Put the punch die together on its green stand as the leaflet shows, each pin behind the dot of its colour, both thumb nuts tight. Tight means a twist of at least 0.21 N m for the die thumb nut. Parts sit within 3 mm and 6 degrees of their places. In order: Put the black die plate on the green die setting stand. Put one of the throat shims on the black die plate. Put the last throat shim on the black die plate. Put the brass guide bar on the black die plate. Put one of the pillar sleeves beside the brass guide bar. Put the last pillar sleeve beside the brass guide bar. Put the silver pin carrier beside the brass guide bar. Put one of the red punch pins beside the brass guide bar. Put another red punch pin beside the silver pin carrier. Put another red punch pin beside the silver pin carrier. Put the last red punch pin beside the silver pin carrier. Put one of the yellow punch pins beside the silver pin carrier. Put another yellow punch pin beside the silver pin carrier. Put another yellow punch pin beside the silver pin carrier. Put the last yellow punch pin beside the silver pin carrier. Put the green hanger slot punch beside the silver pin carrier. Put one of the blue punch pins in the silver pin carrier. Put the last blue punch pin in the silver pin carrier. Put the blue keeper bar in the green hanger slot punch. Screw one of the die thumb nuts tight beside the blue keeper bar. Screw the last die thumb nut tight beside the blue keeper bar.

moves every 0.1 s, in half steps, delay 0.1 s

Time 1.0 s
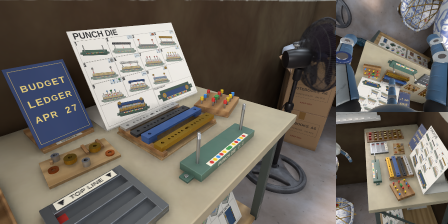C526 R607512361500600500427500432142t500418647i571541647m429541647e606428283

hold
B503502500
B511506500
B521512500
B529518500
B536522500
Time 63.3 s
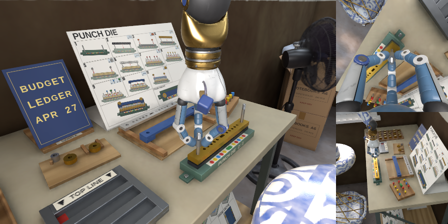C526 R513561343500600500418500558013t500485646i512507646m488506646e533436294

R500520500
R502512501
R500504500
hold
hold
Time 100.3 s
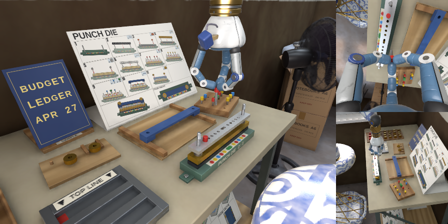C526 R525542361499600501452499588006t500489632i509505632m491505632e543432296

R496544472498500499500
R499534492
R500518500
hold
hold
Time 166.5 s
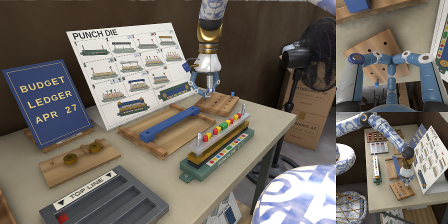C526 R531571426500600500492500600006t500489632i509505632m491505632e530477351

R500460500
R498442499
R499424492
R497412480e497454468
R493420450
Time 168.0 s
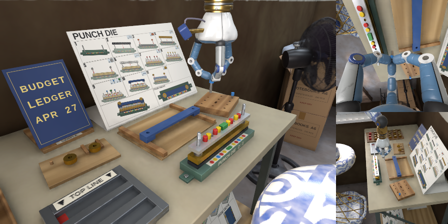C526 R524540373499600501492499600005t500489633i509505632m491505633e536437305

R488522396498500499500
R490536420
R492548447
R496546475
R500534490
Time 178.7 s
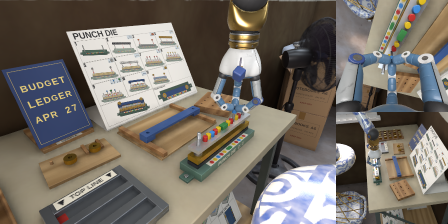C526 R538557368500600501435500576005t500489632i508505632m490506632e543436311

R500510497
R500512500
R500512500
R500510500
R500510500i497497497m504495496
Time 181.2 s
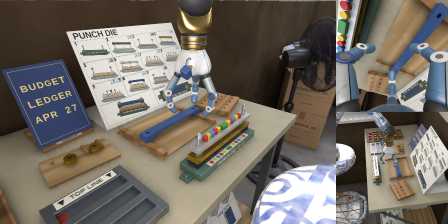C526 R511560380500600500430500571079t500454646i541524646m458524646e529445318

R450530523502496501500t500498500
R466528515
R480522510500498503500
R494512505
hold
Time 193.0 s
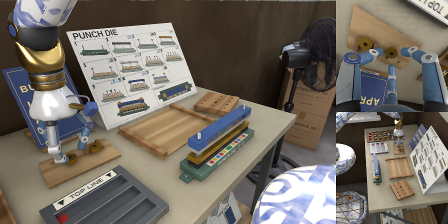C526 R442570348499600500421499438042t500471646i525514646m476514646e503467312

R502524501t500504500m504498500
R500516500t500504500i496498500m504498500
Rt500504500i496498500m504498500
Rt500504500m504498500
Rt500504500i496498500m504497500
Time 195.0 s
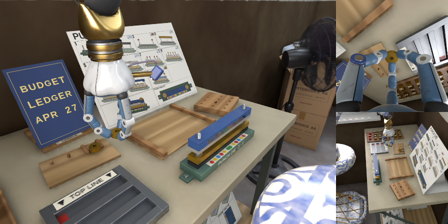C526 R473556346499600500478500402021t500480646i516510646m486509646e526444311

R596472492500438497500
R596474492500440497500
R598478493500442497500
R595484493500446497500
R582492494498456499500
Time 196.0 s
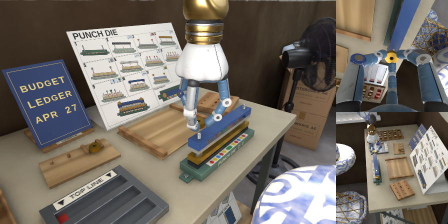C526 R513550343499600501554501416021t500480646i516509646m486509646e555430302

Rt500509496
hold
hold
R500504497
R501508496503500500500
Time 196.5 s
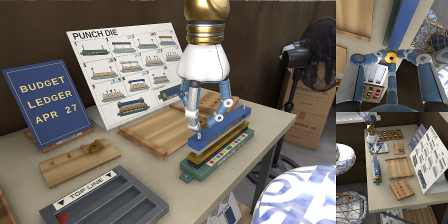C526 R513551343500600500555500416022t500480646i517509646m485509646e555430302

R501508496
R501506498
R500506500
R500508500
R501508498
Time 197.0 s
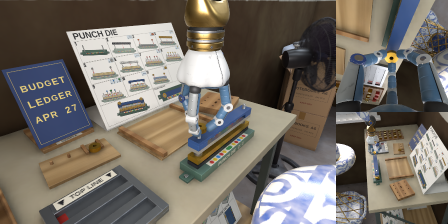C526 R513553342500600501555501416022t500480646i517509646m485509646e554431302

R501508498
R500510500
R500510500
hold
R500498500t500511495i490493495m509492494
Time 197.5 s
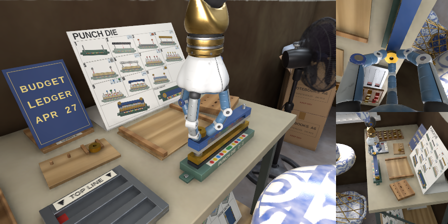C526 R513555342500600502555501416022t500480646i517509646m485509646e553431304

hold
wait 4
R500500500500522500500t500510496i492493496m507492496
R500500500500548500500
R500500500499570502500
R500500500500586503500i490494495m508492495
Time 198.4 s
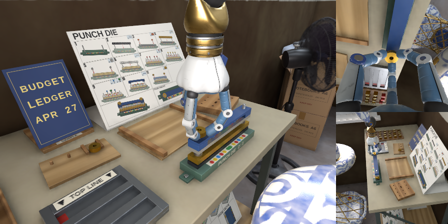C526 R513555342500600501540501408022t500480646i517509646m485508646e553431304

R500500500502600501500t500512494i489493494m509491494
R500500500499608502500t500513494i487492493m511490493
R499500502499612502500t500514493i487491493m512489492
R499500502499612502500t500514494
R499500502499612502500
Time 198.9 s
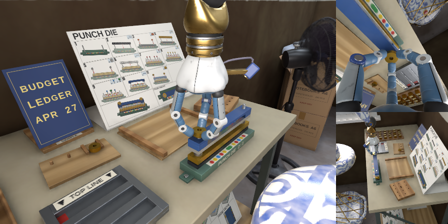C526 R513555342500600501450501413021t500480646i516509645m485508646e551431302

R499500502499612502500
R500500500500612500500
R500500500502614501500
R502500501500616503500
R502500501500614503500
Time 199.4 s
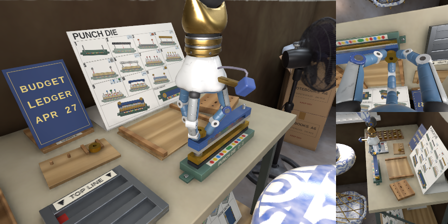C526 R513555343500600502400500499021t500480646i516509645m485508646e549431301

R502500501499612502500
R502500501499612502500
R502500501500612503500e487502488
R501500498502614501500
R501500498500614500500
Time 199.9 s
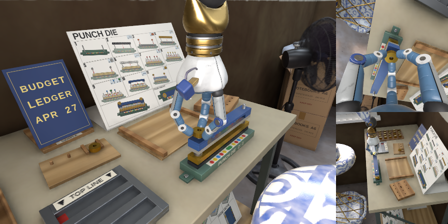C526 R513555343500600501450499587021t500480646i516509646m485508646e547432299

R503500500499614502500
R501500498500614503500
R501500498502612501500
R501500498500612500500
R501500498499612502500
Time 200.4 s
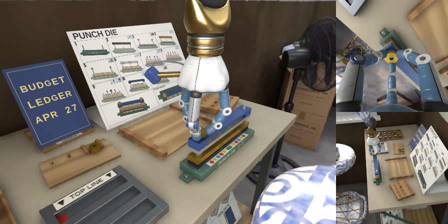C526 R514555343500600501551499586021t500480646i516509646m485508646e544432296

R501500498502614501500
R501500498502614501500i488490494
R500502497502612501500
R500502497500614500500e474508478
R500500497500614500500
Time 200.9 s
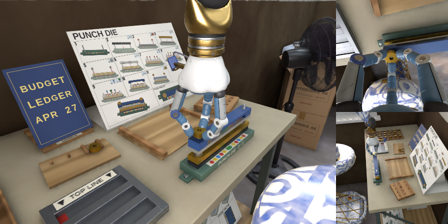C526 R514555342499600502600501499021t500480646i516509646m485508645e541433293

R498502499500610500500
R500502500499594502500
R500500500500574500500e471512479
R501500498500542500500
hold
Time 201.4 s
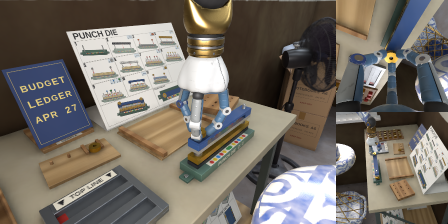C526 R513555342500600501560501420021t500480646i516508646m485508645e534435287

Rt500510496i493494496m505492497
Rt500512495i491493495m507491496
R500502500500500500500t500510496i493495496m506493496
R500500503500498500500t500504499i497498499m503498499
R499500504500490500500t500499500i501500500m500501500
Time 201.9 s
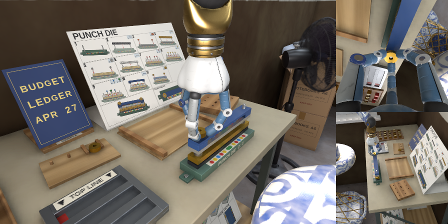C526 R513555342500600501555501416022t500479646i516508646m485507646e534436286

R496500505500466500500i501500500m500501500
R498500503500442500500t500498500i502500500m499500499
R499500502501412498500t500497500i502499500m498501499
R502500501501392498500t500498500i501499499
R502498501498382499500
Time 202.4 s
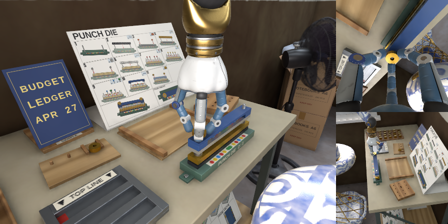C526 R513555342500600502584501446027t500477647i519510647m482509646e536434289

R500498500498380499500t500501500
R499500502500380500500
R500500500500380500500i501501501m499501501
R500498500501382498500
R500498500501382498500t500499500
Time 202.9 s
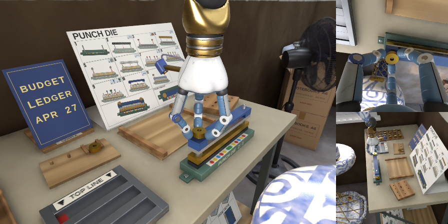C526 R513555343500600501586500551029t500477647i519510646m481510646e542432294

R500500500498380499500i501501500m499501500
R500500500498380499500
R500500500501380498500
R500500500501382498500i500501500
R500500500500382497500
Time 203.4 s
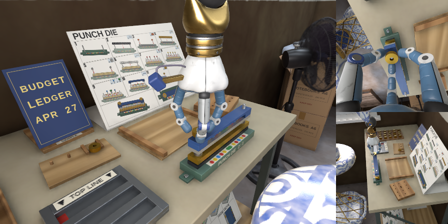C526 R513555343500600502492498600032t500476647i521511647m480512646e546432298

R499500502500380497500
R500498500498380499500
R500498500498380499500
R500500500501382498500
R500500500501382498500
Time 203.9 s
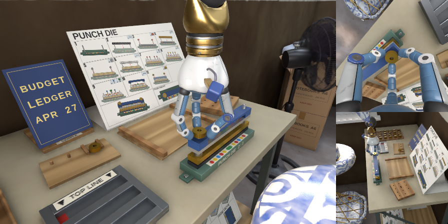C526 R513555343500600501407499537032t500476647i520512647m480512646e549431300

R500500500500380497500
R500500500500382497500
R500500500500382497500
R500500500501380498500
R500500500500380500500
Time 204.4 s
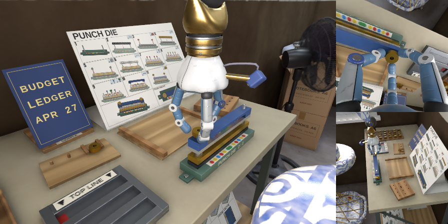C526 R513555343500600501425501433032t500476647i520512647m480512646e551431302

R500500500500382497500e503500502
R502498501500382497500
R500500500501384498500
R500500500500404500500
R500500500500426500500
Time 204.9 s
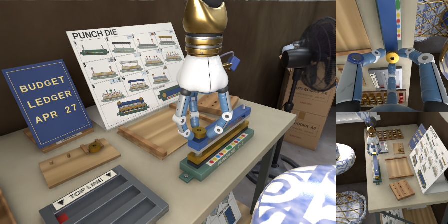C526 R513555343500600502525502403032t500476647i520512647m480512646e553431304

R500500500500460500500
R500498500500486500500
hold
R500500500
Rt500503500i498499500m502499500
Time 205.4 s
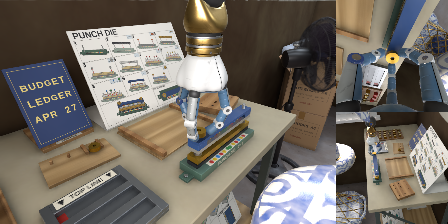C526 R513555343499600501557501418032t500476647i520512647m480512646e553431304

R500500500500504500500t500505500i496497500m504498500
R500500500500510500500t500505500
R500500500500532500500t500505500i499500500m504498500
R500500500500556500500t500505500i500500499m499500500
R500500500500586500500t500502499i496498498m503498499
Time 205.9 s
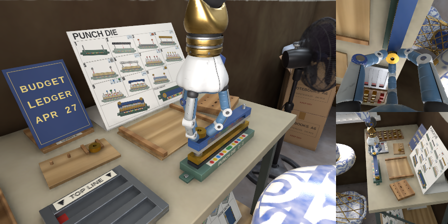C526 R513555343500600501543501410025t500481647i519510647m482511647e553431304

R500500500499608502500t500506496i489494495m509494495
R501500498500616503500t500511494i483491492m515491492
R501500498500618503500t500513494i482491491m515491492
R500498500499620502500
R500498500499620502500t500513494m514494493
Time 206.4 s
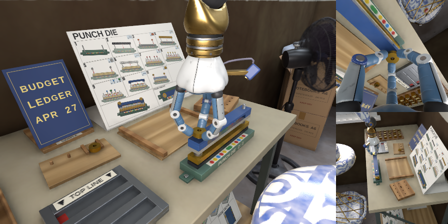C526 R513555343499600502446501416021t500482646i517509646m484508645e552431303

R500498500500622500500
R498498499500622500500
R498498499500618503500e487500488
R498498499500618503500
R498498499500620503500
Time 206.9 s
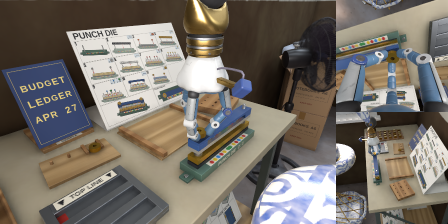C526 R513555343500600501401500511021t500482646i517509646m484508646e549432301

R498498499500622503500
R497498500500618503500
R497498500500620503500
R497498500500620503500
R497498500500620503500
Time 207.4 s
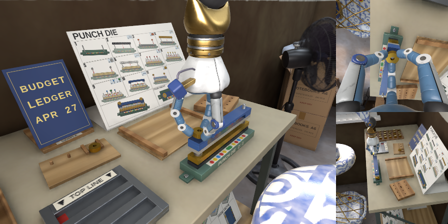C526 R514555342500600501467499594021t500482646i517509646m484508646e547432298

R496498502499620502500i484491492
R496500502500620500500
R498500503502620501500
R498498503502620501500e484504481
R499498502500620503500
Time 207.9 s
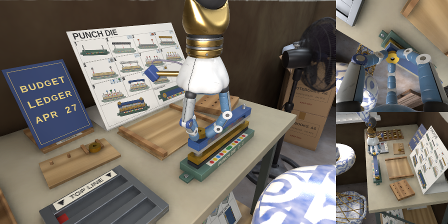C526 R513555342500600501570499572021t500482646i517509646m484508646e544432296

R499500502502618501500
R500500503502618501500i484489491m515494492
R500500503502620501500
R500500503500622500500
R500500503500618500500
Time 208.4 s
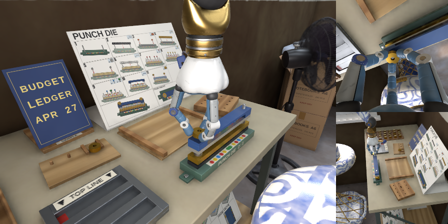C526 R513555342500600501595501469021t500483646i518509646m485509645e539434291

R503500502502596501500e471510476
R503500502502574501500
R502500501500542500500
hold
R503498500500502500500
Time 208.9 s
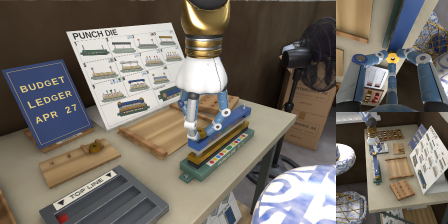C526 R513555343500600502555501416021t500483646i518509646m485509645e532436286

Ri483491492m514493493
hold
Rt500510496i487493494m511495495
R503500500500496500500t500503499i496497498m504498499
R503500500500488500500t500499500i501500500m500501500
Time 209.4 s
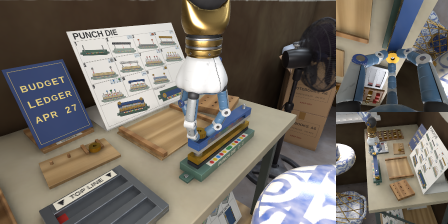C526 R513555343500600502555502416021t500482646i518509647m484509646e532436286

R503500500498466499500t500499500i501500500m499501500
R502500501498440499500t500498499i502500499m499501499
R502500501500412500500t500498499i502501499m499502499
R502500501500392500500t500498500i503501500m499502500
R500498500501382498500i502501500m499502500
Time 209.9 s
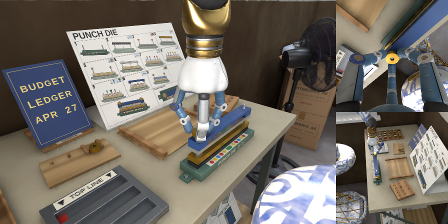C526 R513555343500600501590501456027t500479646i520510646m482510646e536435289

R500498500501382498500i501500500m500501500
R500498500500380500500m501500500
R500500500498382499500t500499500m500499500
R500500500500380497500i499501500m499500500
R500500500501380498500t500498500
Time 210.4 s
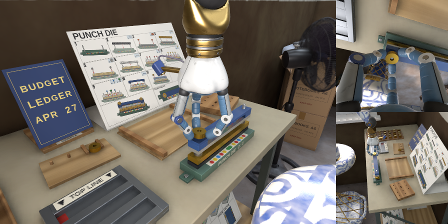C526 R513555343500600501580499560030t500478646i522510646m481511646e542433294

R500500500500380500500t500499500
R500498500498380499500m499501501
R500498500500380497500
R500500500501380498500
R500500500501380498500
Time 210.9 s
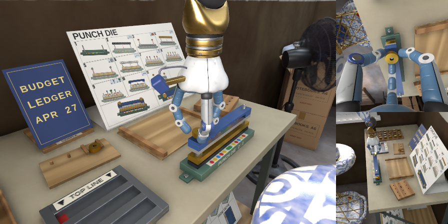C526 R513555343500600502481498598032t500476647i521511646m479512647e546432298

R500500500500380497500
R500500500500382497500
R502500501498382499500
R500498500498382499500
R500498500500380497500
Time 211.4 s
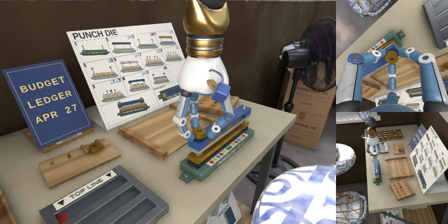C526 R513555343499600501404499527032t500476647i521511646m479512647e549431300

R500500500501382498500
R500500500501382498500
R500500500500382497500
R500500500500380497500
R500500500501380498500
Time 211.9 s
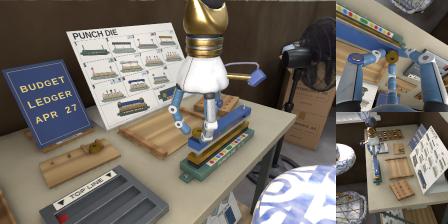C526 R513555343500600501433501426032t500476647i521511646m479512647e551431303

R500500500500382500500
R500500500500382497500e503500502
R502500501500384497500
R500498500501402498500
R500498500500426500500
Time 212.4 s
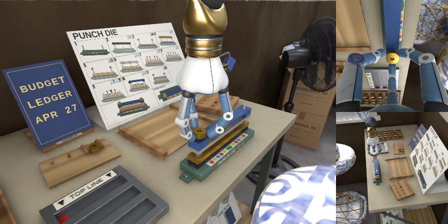C526 R513555343500600501534501406032t500476647i521511646m479512647e552432304

R500500500500460500500
R500500500500486500500
hold
hold
R500500500500504500500t500503500i498499500m503498500
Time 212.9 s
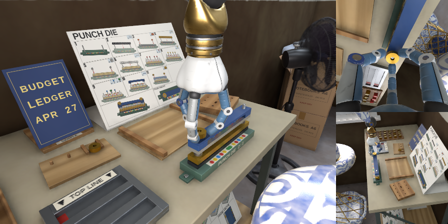C526 R513555343500600502558501418032t500476647i521511646m479512647e553431305

R500500500500512500500t500505500i496498500m504497500
R500500500500532500500m505497500
R500500500499556502500t500505500i496498500m505497500
R500500500499584502500t500501500i499500500m501499499
R500500500499608502500t500505497i493497496m506495496
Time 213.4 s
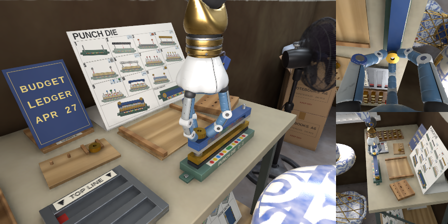C526 R513555343499600501530501405024t500481647i519509647m483510647e553432304

R500500500502618501500t500510495i486494493m512492493
R500500500502620501500t500514493i483492491m516490491
R500498500499622502500t500513494
R500498500499618502500
R498498499499620502500i483494492m514491492
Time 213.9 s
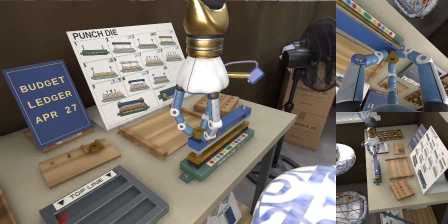C526 R513555343500600501428501430021t500482646i518508646m485509646e551432303

R498498499500620503500
R498500499500620503500
R497498500500620503500
R497498500499620502500e485500486
R497498500499618502500
